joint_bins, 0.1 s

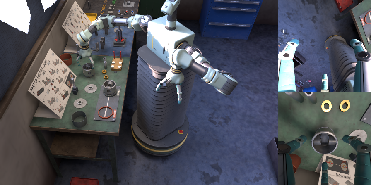R joints 61 63 -60 101 117 -117 32, 465 -400 115, 1 0 -100, 76 65 1, 108, tips 0 -62 146, 53 31 147, -53 31 147. L joints 136 73 -98 123 -117 147 -49, 305 367 385, 0 0 -100, 72 -70 0, 142, tips 0 82 147, 71 -41 147, -71 -41 147. Torso joints 389. Base. Camera 1019 1019 1390, -41 -54 -73, -81 58 2

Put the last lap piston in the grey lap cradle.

123 126 130 126 125 128 126 194 128 128 128 128 128 128 128 128 128 128 128 128 128 128 128 128 255 128 128 128 128 128 128 128 128 128 128 128 128 128
